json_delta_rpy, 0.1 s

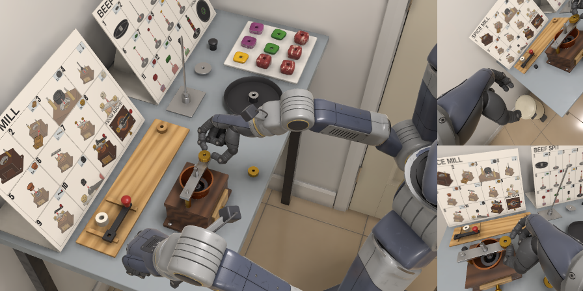R 522 28 136, 33 55 -77, 86 -51 0, 7, tips 15 31 105, 18 62 109, 6 45 63, -10 43 56, -22 42 51. L 472 349 215, 0 0 -100, -94 34 0, 52, tips 15 -13 124, 23 -80 126, 6 -80 125, -10 -40 66, -22 -39 60. Base. Camera 193 744 1127, 25 -59 -77, -93 -38 -1

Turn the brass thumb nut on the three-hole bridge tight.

{"right": {"position": {"x": -0.1, "y": 0.2, "z": -0.7}, "rotation": {"roll": 0.0, "pitch": 0.0, "yaw": -3.9}, "grip": 0.00}}
